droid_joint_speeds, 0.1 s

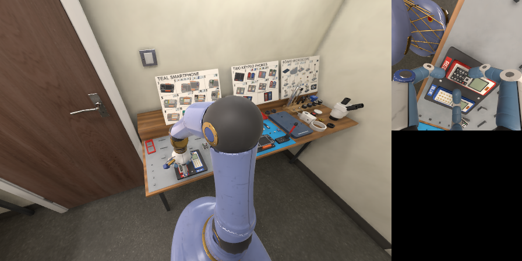R joints -7 10 6 128 0 44 12, 379 71 36, -4 1 -100, 100 0 -4, 47, tips 0 -32 132, 28 16 133, -27 16 132. Torso joints 382. Base. Camera 18 124 648, 69 -23 -69, -32 -95 0

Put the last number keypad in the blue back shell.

[0.00, -0.09, 0.00, 0.06, -0.01, -0.08, 0.00, 0.67, 0.000, 0.000, 0.000, 0.000, 0.000, 0.000, 0.000, 0.000, 0.000, 0.000, 0.000, 0.000, 0.00]
